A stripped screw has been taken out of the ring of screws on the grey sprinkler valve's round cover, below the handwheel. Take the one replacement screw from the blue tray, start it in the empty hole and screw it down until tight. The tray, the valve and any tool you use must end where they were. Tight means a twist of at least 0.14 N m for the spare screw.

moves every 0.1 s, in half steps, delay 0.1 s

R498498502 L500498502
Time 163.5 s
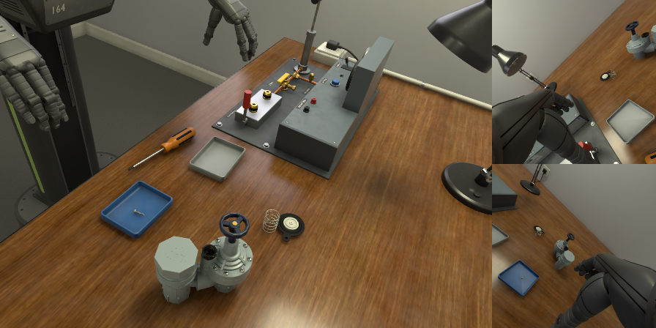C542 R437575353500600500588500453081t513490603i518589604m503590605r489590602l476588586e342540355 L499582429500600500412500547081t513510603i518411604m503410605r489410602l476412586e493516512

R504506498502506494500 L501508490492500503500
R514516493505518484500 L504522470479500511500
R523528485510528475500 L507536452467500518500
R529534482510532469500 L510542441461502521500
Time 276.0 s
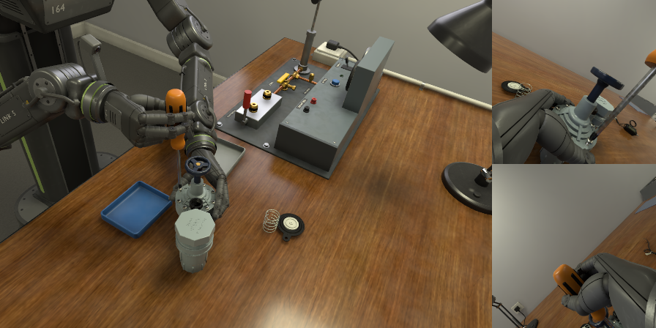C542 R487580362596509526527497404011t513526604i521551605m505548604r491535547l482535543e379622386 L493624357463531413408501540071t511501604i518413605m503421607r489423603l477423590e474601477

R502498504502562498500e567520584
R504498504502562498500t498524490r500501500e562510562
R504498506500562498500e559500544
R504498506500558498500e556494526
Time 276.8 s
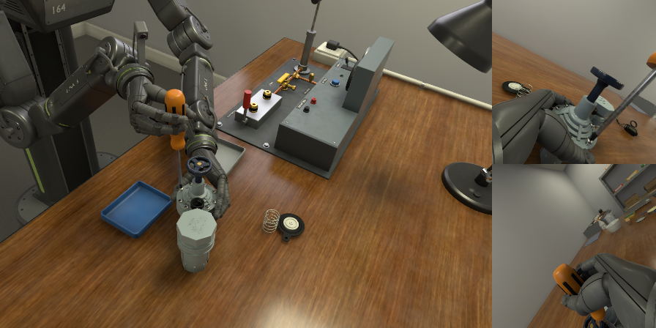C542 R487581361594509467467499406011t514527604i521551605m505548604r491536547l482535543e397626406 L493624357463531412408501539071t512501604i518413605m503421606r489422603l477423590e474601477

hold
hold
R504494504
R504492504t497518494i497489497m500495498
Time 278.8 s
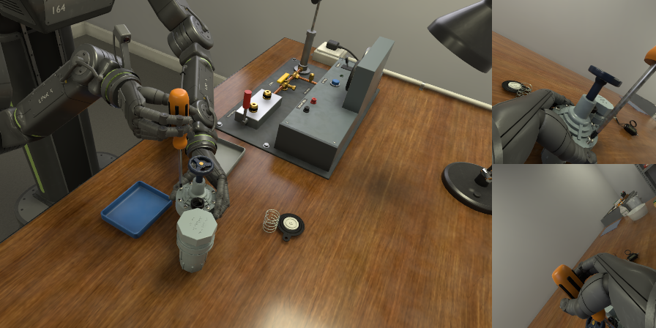C542 R488580361600508497497497400023t513521604i520557605m505557605r492534553l482533549e385623389 L493624357463531413408500539071t513501605i517413605m503422606r489423603l477423590e474601477

R498496502498414502500l500500501
R498496502498418500500e416338348
R496494498498434500500
R494496496500452500500
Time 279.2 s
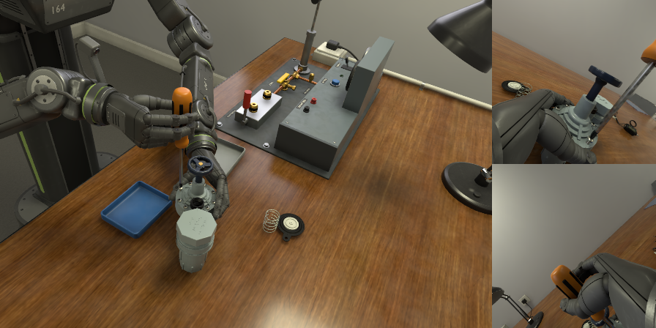C542 R488580364590509542543495410024t513521605i520557605m505557605r492534555l482533550e370606366 L493624357463531413408500539071t513501605i517413605m503422606r489423603l477423590e474601477

R494496496500464502500 Lt497480501
R496498498500468502500
R498498500498470500500
R496498496498472500500
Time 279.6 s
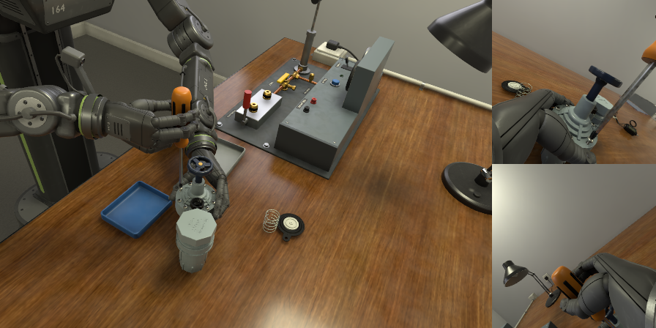C542 R488580364577509564564495423024t513521605i520557605m505557605r492534555l482533550e365585353 L493624357463531413408500539072t512501604i517413605m503422606r489423603l477423590e474601477

R495498492500474500500
R493498490500472502500
R492500493498468502500
R496502500498466502500
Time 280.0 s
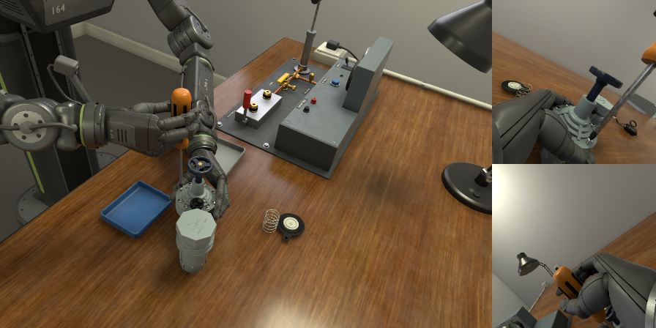C542 R487579364566509575575495434024t513521605i520557605m505557605r492534555l482533550e368565347 L493624357463531413408500539072t512501604i517413605m503422606r489423603l477423590e474601477

R498502504496460502500
R502500504496446502500
R502500502496432504500
R502500502496422504500
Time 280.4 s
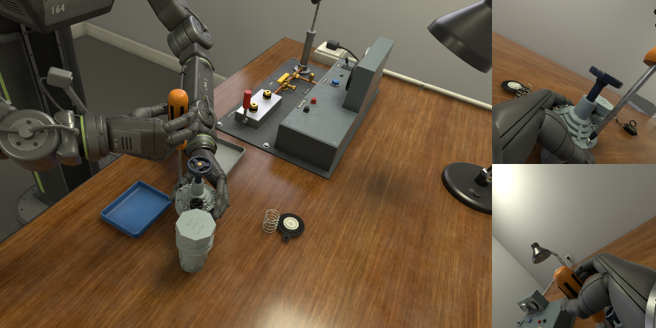C542 R486579363548509587588494452024t513521605i520557605m505557605r492534555l482533550e374558345 L493624357463531413408500539072t511501604i517413605m503422606r489423603l477423590e474601477

R500502502496428504500
R498500504498450502500
R496498504498474502500
hold
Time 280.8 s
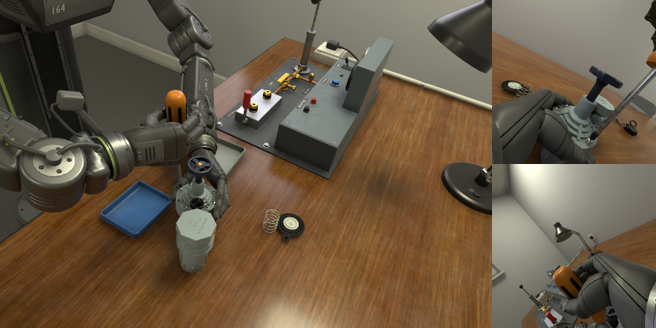C542 R486580364512512599599495489024t513521605i520557605m505557605r492534555l482533550e390556346 L493624357463531413408500539072t512501604i517413605m503422606r489423603l477423590e474601477

Rt500505500i500495500m500495500
Ri500494500
Rt500505500i500494500m500494500
Rt500505500i500494500m500494500
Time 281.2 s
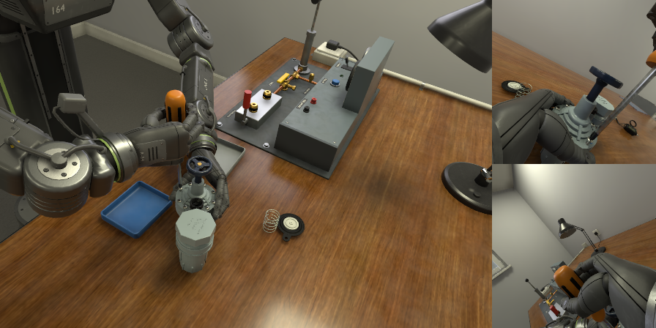C542 R485580364508512599600495493017t513524605i520554606m505554606r492534555l482533550e392556347 L493624357463531413408500539072t511501604i517413605m503422606r489423603l477423590e474601477

Rt500499500i500499500m500494500
Rm500494499 Lt500480501
Rt501509497i499494498m500497498
Rt502520494i498490497m500495497r500500498l501500498
